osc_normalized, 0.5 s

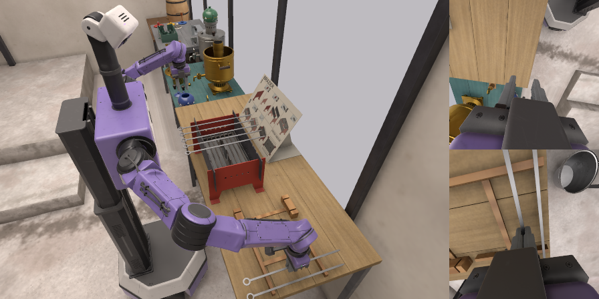R 484 -538 52, 0 0 -100, 0 -100 0, 6. L 325 473 232, 0 0 -100, -100 1 0, 35. Base. Camera 163 -889 991, 20 71 -67, 95 -30 -3

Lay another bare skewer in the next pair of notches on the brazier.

[0.050, 0.602, 0.364, 0.000, 0.000, 0.000, 1.00, 0.000, 0.000, 0.000, 0.000, 0.000, 0.000, 0.26, 0.000, 0.000, 0.000]
